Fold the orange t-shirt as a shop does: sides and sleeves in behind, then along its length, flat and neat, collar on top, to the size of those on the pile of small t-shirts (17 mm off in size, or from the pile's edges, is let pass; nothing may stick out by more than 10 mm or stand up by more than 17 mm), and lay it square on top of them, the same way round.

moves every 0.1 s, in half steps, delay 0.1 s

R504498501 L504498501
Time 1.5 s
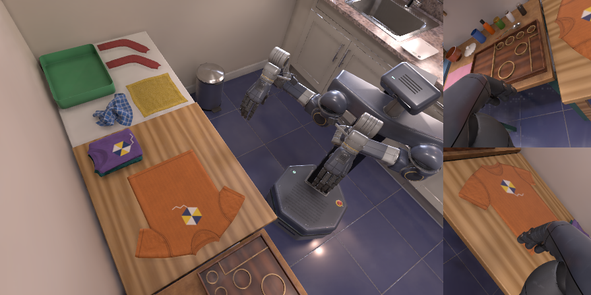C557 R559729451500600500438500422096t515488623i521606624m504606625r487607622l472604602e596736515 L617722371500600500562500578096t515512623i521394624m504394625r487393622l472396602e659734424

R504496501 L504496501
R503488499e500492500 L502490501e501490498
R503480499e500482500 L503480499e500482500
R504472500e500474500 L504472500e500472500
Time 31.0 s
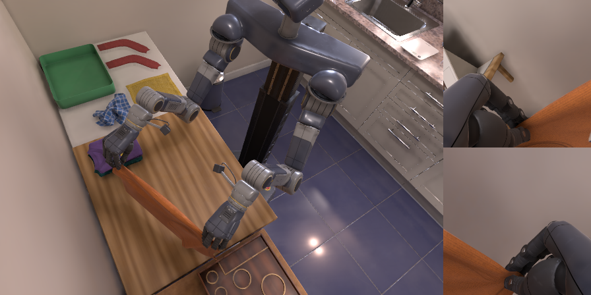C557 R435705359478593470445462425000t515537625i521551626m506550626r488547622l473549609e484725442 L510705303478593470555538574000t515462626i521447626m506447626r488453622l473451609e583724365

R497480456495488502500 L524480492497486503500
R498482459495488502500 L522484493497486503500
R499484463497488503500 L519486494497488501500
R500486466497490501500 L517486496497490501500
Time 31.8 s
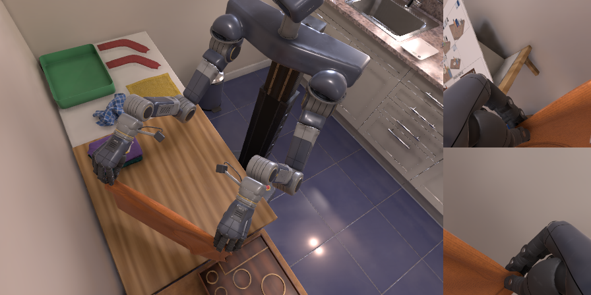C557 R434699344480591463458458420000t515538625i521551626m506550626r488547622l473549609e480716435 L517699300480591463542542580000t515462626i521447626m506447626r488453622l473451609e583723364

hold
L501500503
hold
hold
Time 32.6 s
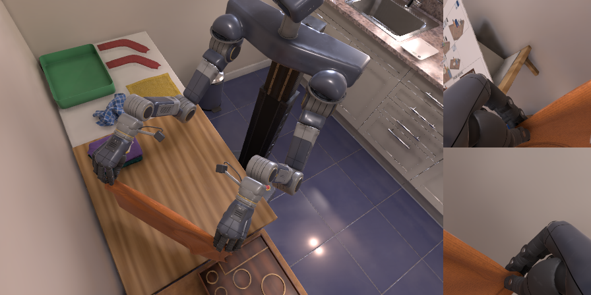C557 R434699344480591463458458420000t515538625i521551626m506550626r488547622l473549609e480717435 L517699300480591463542542580000t515462626i521447626m506447626r488453622l473451609e583723364

hold
hold
hold
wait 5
R500508504 L504508506
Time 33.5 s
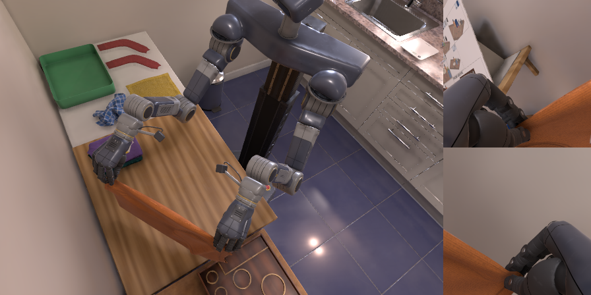C557 R434699344480591463458458420000t515538625i521551626m506550626r488547622l473549609e480717435 L517699300480591463542542580000t515462626i521447626m506447626r488453622l473451609e583723364

R502518505500498500500 L507516509497498501500
R504522506499496502500 L508520512497496501500
R503522508 L510522514
R505524508498498499500 L509524516500498500500
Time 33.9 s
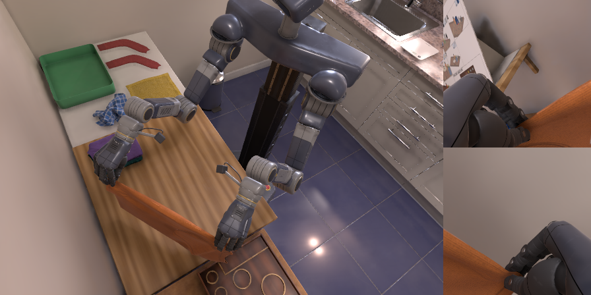C557 R434703345480590462459457419000t515538625i521551626m506550626r488547622l473549609e481720437 L518703301481590462541543580000t515462626i521447626m506447626r488453622l473451609e585728368

R505524508498496499500 L510524519497496501500
R507524511497496501500 L511524521497496501500
R508520514497496501500 L512522524497496501500
R508520518497496501500 L515520529499496502500
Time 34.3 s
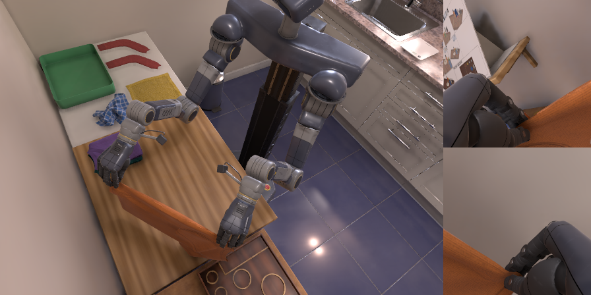C557 R435709346481590460461456419000t515538625i521551626m506550626r488547622l473549609e483724441 L521709305481590460539544581000t515462626i521447626m506447626r488453622l473451609e587733374

R509522521497496501500 L517520534499496502500
R510522523497496501500 L517520539498494499500
R512520526497494501500 L517520541498494499500
R512522526497494501500 L517522541497496501500
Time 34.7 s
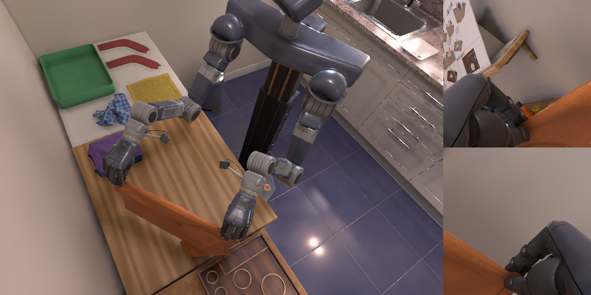C557 R437714350482589458464454419000t515538625i521551626m506550626r488547622l473549609e486730446 L524714313482589458535546582000t515462625i521447626m506447626r488453622l473451609e590738382

R511524528497496501500 L519526539497496501500
R512526526497496501500 L519526539497496501500
R512526524497496501500 L517526539497496501500
R512528526497496501500 L517528539497494501500
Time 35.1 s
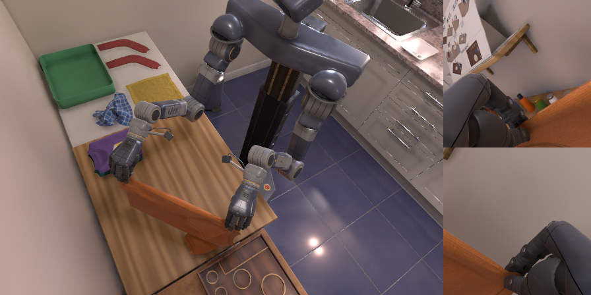C557 R439719355482588456468452418000t515538625i521551626m506550626r488547622l473549609e489734451 L527719320482588456533548582000t515462625i521447626m506447626r488453622l473451609e594742390

R511530528497496501500 L517530539497494501500
R513530528498496499500 L516530538
R513530528498496499500 L516530538498498499500
R513530528497496501500 L517532539497498501500
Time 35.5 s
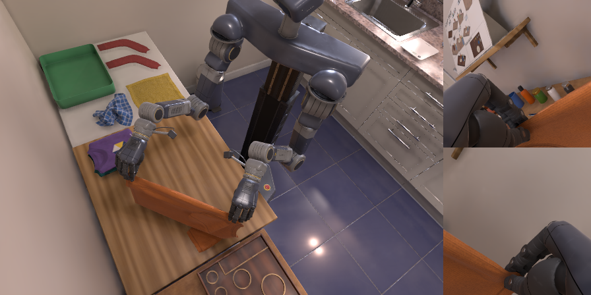C557 R442726361484587453470450418000t515538625i521551626m506550626r488547622l473549609e495740459 L531726329483587454529549582000t515462625i521447626m506447626r488453622l473451609e600747406

R514530531 L516532538497498501500
R515532534499498502500 L516532538498498499500
R515532534497498501500 L516532538497498501500
R513532533 L516532536497498501500
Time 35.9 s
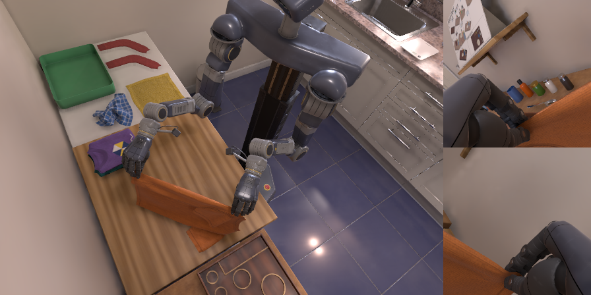C557 R445733367483586452472449418000t515538625i521551626m506550626r488547622l473549609e500743465 L534733337484586452528551581000t515462625i521447626m506447627r488453622l473451609e605747417

R513530533 L516532538
R515532534497498501500 L516532538497498501500e527484566
R514532535 L516532536
R513532535 L516532536
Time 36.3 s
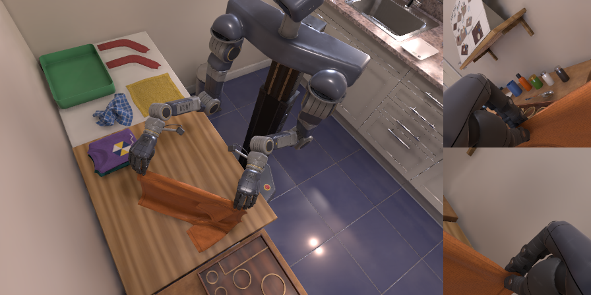C557 R448741375484585450474447419000t515538625i521551626m506550626r488547622l473549609e510746474 L538741346484585450526553581000t515462625i521447626m506447627r488453622l473451609e613744435

R513532533498500499500 L514532537498500499500
R513532533497500501500 L514532535497500501500
R513530533 L515532534
R513530533 L513532533
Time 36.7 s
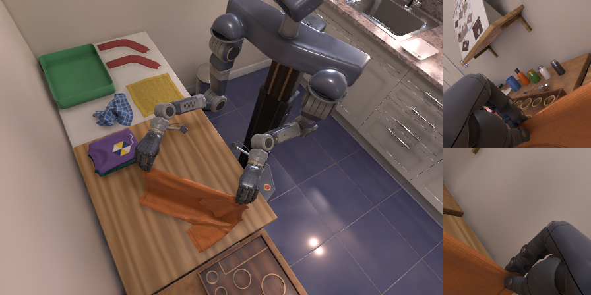C557 R451748382483584449474446420000t515538625i521551626m506550626r488547622l473549609e516747479 L541747353483584449526554580000t515462625i521447626m506447627r488453622l473451609e618740444

R513530533497500501500 L513530533497500501500
R511530532 L511530532
R511528532498498499500 L512530530497498501500
R512528530498498499500 L512528530
